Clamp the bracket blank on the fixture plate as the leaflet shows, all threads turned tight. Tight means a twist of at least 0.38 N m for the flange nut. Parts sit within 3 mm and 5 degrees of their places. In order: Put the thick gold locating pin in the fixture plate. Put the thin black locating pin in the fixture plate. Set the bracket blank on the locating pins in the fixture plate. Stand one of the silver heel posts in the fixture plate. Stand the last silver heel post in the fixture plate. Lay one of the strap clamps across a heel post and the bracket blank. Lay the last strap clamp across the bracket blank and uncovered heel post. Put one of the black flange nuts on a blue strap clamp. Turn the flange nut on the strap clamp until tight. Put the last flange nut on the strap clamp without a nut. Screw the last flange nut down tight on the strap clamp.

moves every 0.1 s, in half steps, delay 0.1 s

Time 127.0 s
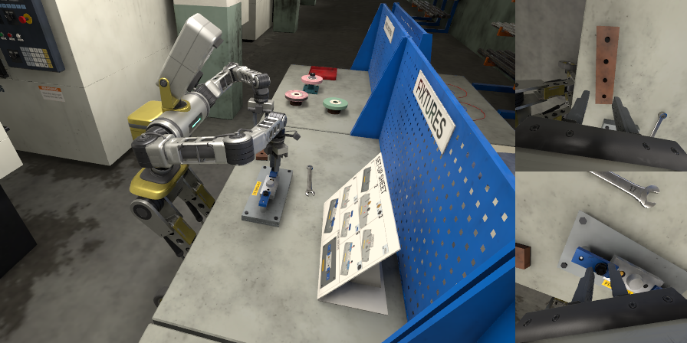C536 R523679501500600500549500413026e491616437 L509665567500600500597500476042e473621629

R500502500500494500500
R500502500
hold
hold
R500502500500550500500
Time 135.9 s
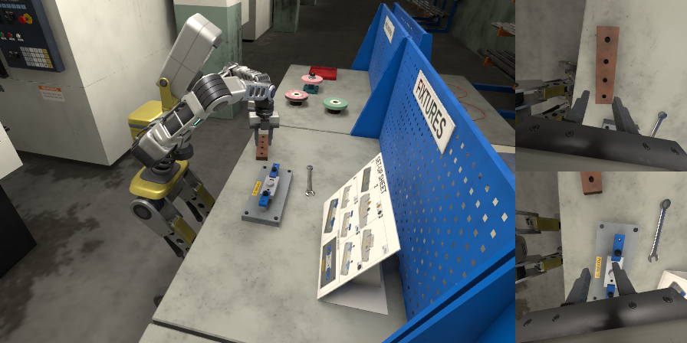C536 R511652504500600501600500508039e473577445 L509665567500600500597500476042e473621628

hold
hold
hold
hold
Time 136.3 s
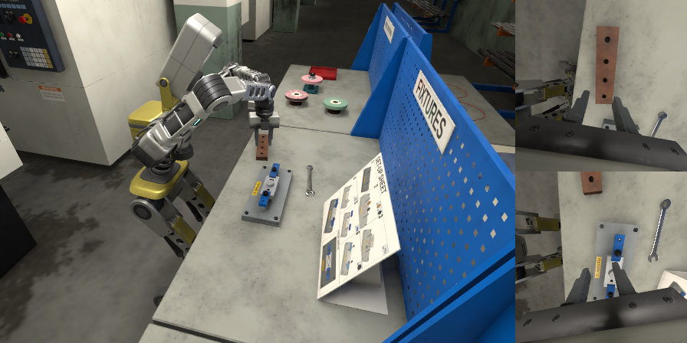C536 R511652504500600501600500508039e473577445 L509665567500600500597500476042e473621629

hold
hold
hold
hold
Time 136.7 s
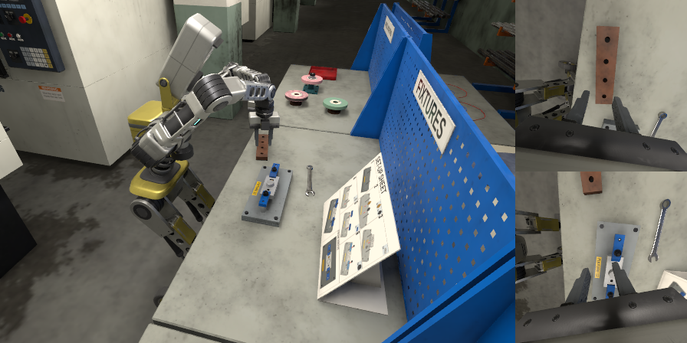C536 R511652504500600501600500508039e473577445 L509665567500600500597500476042e473621629

done
